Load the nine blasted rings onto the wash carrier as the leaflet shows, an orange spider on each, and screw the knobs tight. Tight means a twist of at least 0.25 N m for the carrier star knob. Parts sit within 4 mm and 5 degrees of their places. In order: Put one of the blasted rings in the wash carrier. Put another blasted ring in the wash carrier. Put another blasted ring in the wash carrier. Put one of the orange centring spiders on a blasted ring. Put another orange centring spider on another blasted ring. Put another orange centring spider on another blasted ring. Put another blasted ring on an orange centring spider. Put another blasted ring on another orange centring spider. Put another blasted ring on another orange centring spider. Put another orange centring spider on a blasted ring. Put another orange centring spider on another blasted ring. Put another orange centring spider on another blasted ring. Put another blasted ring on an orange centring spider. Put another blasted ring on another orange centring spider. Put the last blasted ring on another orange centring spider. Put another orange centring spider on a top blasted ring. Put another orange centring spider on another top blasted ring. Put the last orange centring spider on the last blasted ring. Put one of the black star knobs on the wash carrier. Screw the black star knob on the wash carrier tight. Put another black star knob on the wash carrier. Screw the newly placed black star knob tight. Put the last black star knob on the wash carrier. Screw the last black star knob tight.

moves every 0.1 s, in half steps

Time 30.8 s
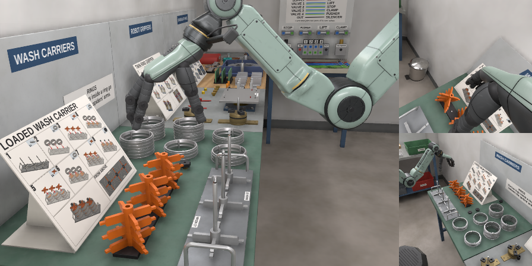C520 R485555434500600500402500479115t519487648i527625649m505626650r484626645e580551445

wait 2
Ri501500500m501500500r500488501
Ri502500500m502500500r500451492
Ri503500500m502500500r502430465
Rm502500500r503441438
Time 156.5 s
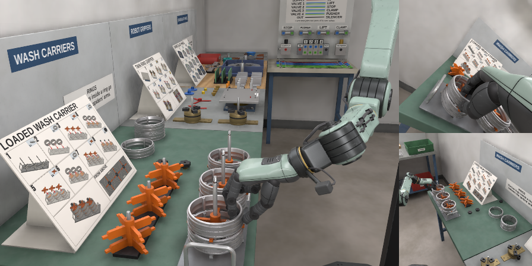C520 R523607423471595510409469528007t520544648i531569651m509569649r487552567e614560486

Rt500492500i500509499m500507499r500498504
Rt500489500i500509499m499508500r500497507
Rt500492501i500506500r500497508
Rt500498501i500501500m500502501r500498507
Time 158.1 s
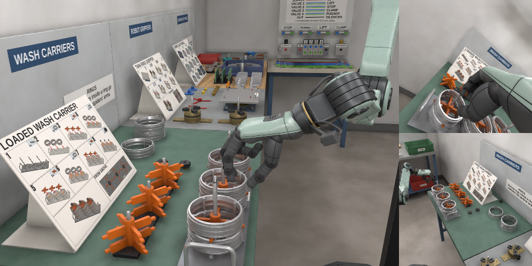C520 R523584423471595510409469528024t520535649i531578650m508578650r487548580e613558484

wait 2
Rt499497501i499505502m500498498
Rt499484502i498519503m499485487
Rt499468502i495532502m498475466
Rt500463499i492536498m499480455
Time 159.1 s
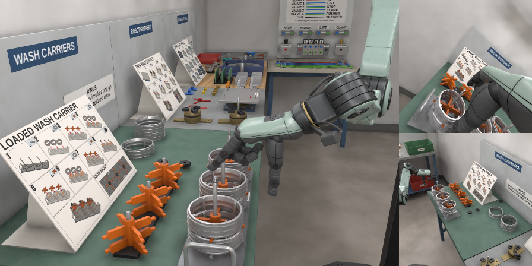C520 R523584423471595510409469528080t520488648i521623649m507551594r487548580e613558484

R498498501t500505501i499499500
R496490501499498498500t499509501i499496500
R488478501498498497500t500512501i500493500
R464472505491496494500t500511500i500493499
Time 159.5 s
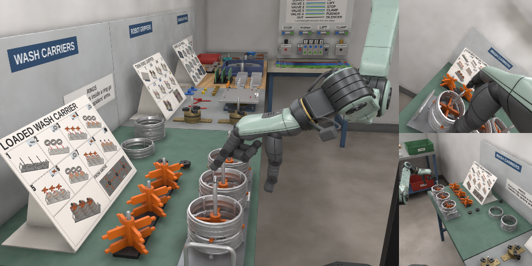C520 R522581423472596509409470528068t519496649i519615651m508553590r487548580e612558484

R433472508483492490500t500511500i500494499
R410486510476490488500t500511500i500494499
R397502513472490486500t500511500i500492500
R394518512470488487500t500511500i500490500
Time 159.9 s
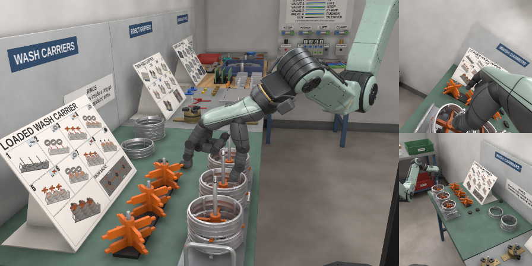C520 R504579424480598491405483525050t520510649i520606650m508553590r487548580e601555486

R398530511470488487500t500510500i500490500
R408542511473490488500t500510500i500489500
R420550510477490490500i500489500
R443554508482494493500t500502500i500495500
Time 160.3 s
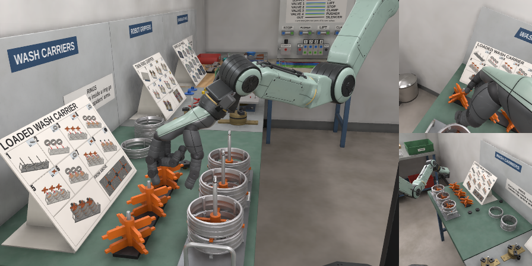C520 R484587426492596472402497519031t520522649i520592650m508553590r487548580e588549490

R465550507488496497500t500497500i500499500
R484540502t500501500i500498500
R494526502t500505499i500493499m500500499r500500499
R500514500498500501500t500501500i500499500m500500501r500500501
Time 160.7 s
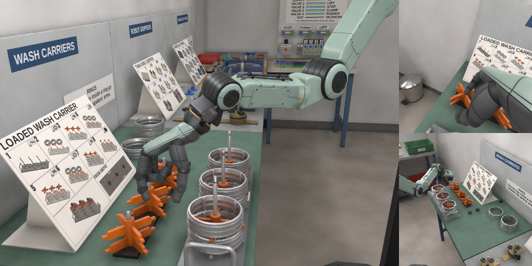C520 R479596426494594467401500517028t520523649i520588650m508553589r487549579e585548492

Rt500501500i500499500m500500501r500500501
Ri500502500m500500501
hold
Rr500500499
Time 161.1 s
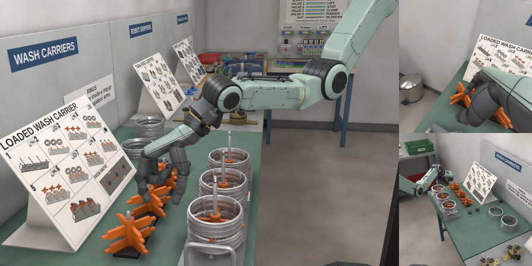C520 R479597426494594466401500517028t520524649i520589650m508552590r487549580e585548492

B507500500
B519500500
B532500500
B539500500
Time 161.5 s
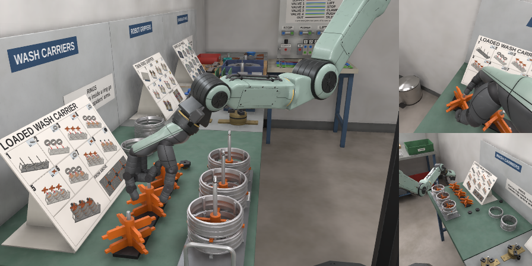C520 R470596428494594466401499517028t520524649i520589650m508552590r487548579e577548493

B537500499
B527500499
B513500500
hold
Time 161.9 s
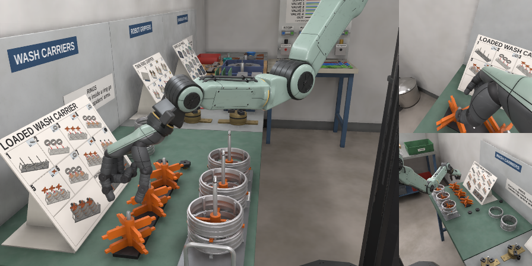C520 R459597430495594466401500517028t520524649i520589650m508552590r487548579e565548495

hold
hold
hold
R496510501
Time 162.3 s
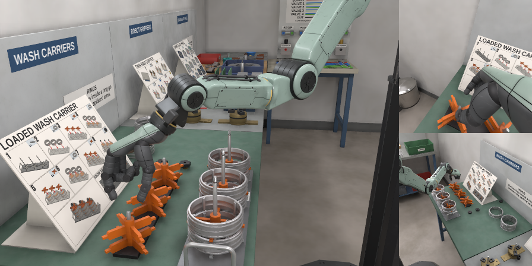C520 R459597430494594466401500517028t520524649i520589650m508552590r487548579e566548495

R500516500
R502530499
R499540498
R497536500
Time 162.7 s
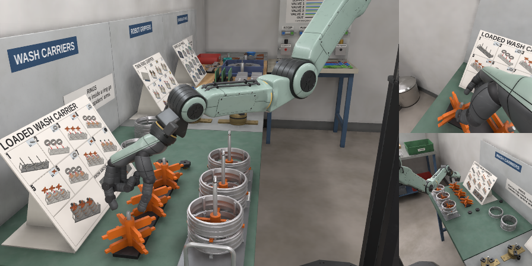C520 R459604430494594466401500517028t520524649i520589650m508552590r487548579e565547495

R497524500
hold
hold
hold
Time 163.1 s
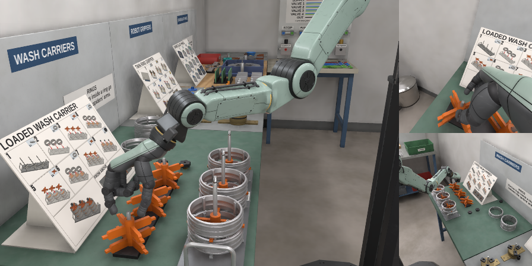C520 R459606430494594466401500517028t520524649i520589650m508552590r487548579e565547495

hold
R498502501
hold
hold
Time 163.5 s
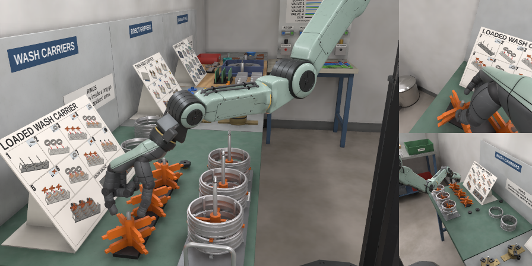C520 R459606430494594466401500517028t520524649i520589650m508552590r487548579e565547495

hold
hold
R500510500t500502500
R500520500t500505500i500496500
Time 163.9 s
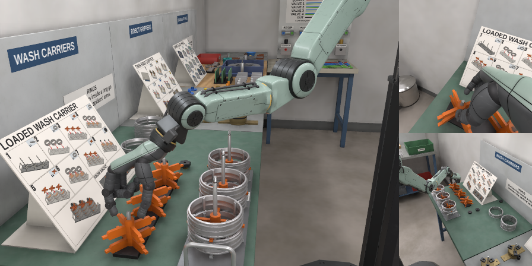C520 R459608430494594466401500517027t520525649i520589650m508552590r487548579e565547495

R501524502
R501522502t500504500
R500518500t500504500i500497500
R500512500i500497500
